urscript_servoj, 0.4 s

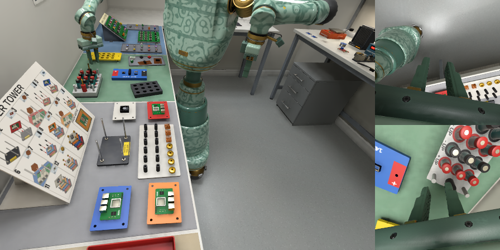R joints 77 66 -94 99 -125 86 -71, 428 -383 977, 1 0 -100, 99 -16 1, 26. L joints 40 95 -37 133 127 -106 -6, 292 391 1124, 0 -1 -100, 98 19 0, 28. Torso joints 441. Base. Camera 1085 573 1488, -67 -35 -65, -53 84 9
servoj([1.3361, 1.1561, -1.6338, 1.7348, -2.1872, 1.5010, -1.2394]) # right
rq_move(195) # right
servoj([0.6974, 1.6590, -0.6381, 2.3169, 2.2182, -1.8464, -0.1010]) # left
rq_move(191) # left
set_torso([0.441])
set_base([0.000, 0.000, 0.0000])

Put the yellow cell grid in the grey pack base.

servoj([1.2351, 1.4206, -1.6425, 1.8672, -2.1574, 1.3643, -1.2216]) # right
servoj([0.6975, 1.6590, -0.6377, 2.3179, 2.2178, -1.8473, -0.0994]) # left
set_base([0.000, 0.000, 0.0004])
